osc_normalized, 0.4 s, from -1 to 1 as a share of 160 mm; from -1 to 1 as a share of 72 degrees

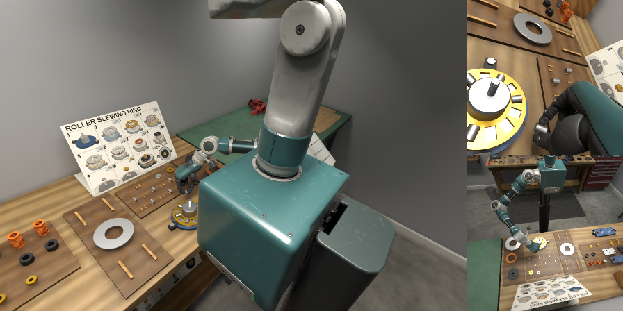R 489 -182 52, -8 3 -100, 50 87 -2, 2, tips 15 35 125, 16 60 126, 6 44 68, -10 41 61, -22 40 55. Base. Camera -78 294 757, 49 -66 -57, -75 -65 11

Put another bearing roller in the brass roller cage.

[-0.220, 0.063, 0.011, -0.016, -0.044, -0.195, 1.00, 0.002, 0.004, -0.004, 0.002, -0.002, -0.003, 0.000, 0.000, 0.011, 0.001, -0.007, 0.013, 0.002, 0.001, 0.006, 0.000, 0.000, 0.000]
